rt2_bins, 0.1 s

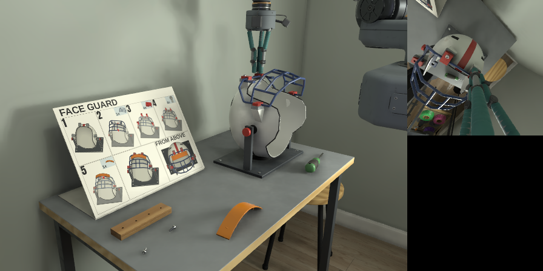R 642 -302 315, 0 0 -100, 99 -16 0, 12. Camera -15 760 472, 62 -72 -31, -76 -65 0

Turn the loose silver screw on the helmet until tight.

0 128 128 128 128 128 102 241
